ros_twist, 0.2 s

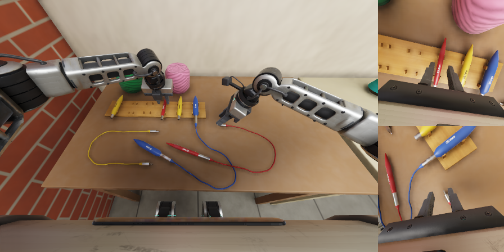R 436 -130 54, 11 40 -91, 92 -39 -6, 34. L 540 117 54, 26 -1 -96, -3 -100 0, 31. Base. Head 0 54. Camera 113 0 451, 59 0 -81, 0 -100 0

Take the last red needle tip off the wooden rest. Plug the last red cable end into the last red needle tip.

right_twist: {linear: {x: 0.005, y: -0.051, z: -0.013}, angular: {x: -0.03, y: -0.13, z: 0.65}}
right_gripper: {position: 0.034}
left_twist: {linear: {x: 0.000, y: 0.000, z: 0.000}, angular: {x: 0.00, y: 0.00, z: 0.00}}
left_gripper: {position: 0.031}
cmd_vel: {linear: {x: 0.000, y: 0.000}, angular: {z: 0.00}}
head: {pan: 0.00, tilt: 0.00}
